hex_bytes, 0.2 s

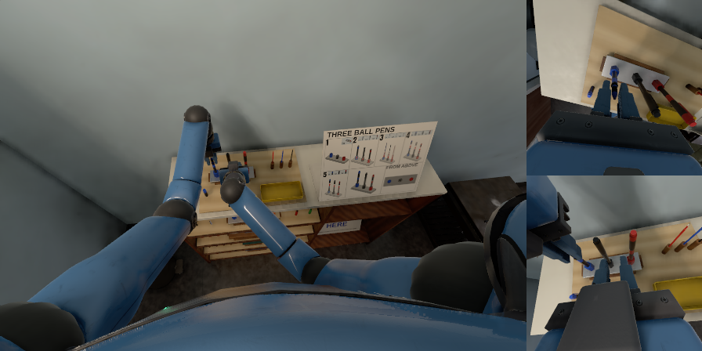R -106 709 475, -9 62 78, 99 0 12, 22. L -201 722 514, 0 100 0, 97 0 25, 17. Base. Camera 859, 0 85 52, 100 0 0

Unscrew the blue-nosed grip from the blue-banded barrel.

800800800800800800C3D800800800800800800FF5800800800
